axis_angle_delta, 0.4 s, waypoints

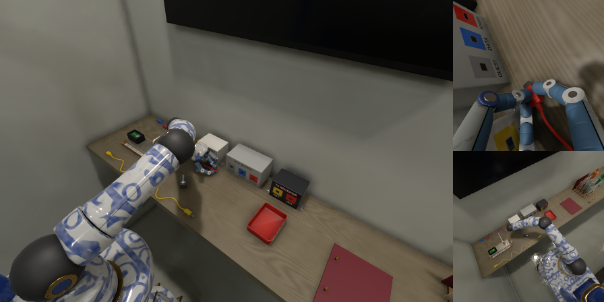R 637 97 19, 25 -58 -78, -32 71 -63, 8, tips 0 -4 141, 16 5 145, -15 4 144. Base. Camera 127 -352 705, 61 46 -65, 62 -79 2

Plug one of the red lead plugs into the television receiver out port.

position: -0.6 -0.6 0.5; rotation: 0.72 0.54 0.44 0.2; gripper: 0.0; thumb: 0.0 0.8 -0.5; index: -2.6 -0.9 -1.6; middle: 2.3 -0.7 -1.4
base: 0.0 0.0 0.0
